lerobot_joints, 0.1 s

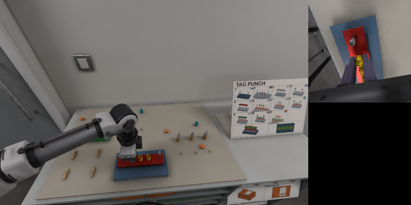R joints -85 100 82 143 -103 -87 31, 522 57 971, 0 -1 -100, 100 0 0, 15. Torso joints 658. Base. Head -5 39. Camera 255 -7 1461, 78 -7 -63, -8 -100 0
{"j1.pos": -84.8, "j2.pos": 99.5, "j3.pos": 81.5, "j4.pos": 143.2, "j5.pos": -103.0, "j6.pos": -87.1, "j7.pos": 31.4, "grip.pos": 14, "t1.pos": 657.9, "forward.pos": 0.0, "left.pos": 0.0, "turn_left.pos": 0.0, "pan.pos": -4.8, "tilt.pos": 38.9}

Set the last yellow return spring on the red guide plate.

{"j1.pos": -84.8, "j2.pos": 99.3, "j3.pos": 82.0, "j4.pos": 143.3, "j5.pos": -102.4, "j6.pos": -86.9, "j7.pos": 31.3, "grip.pos": 0, "t1.pos": 657.9, "forward.pos": 0.0, "left.pos": 0.0, "turn_left.pos": 0.0, "pan.pos": -4.8, "tilt.pos": 38.9}
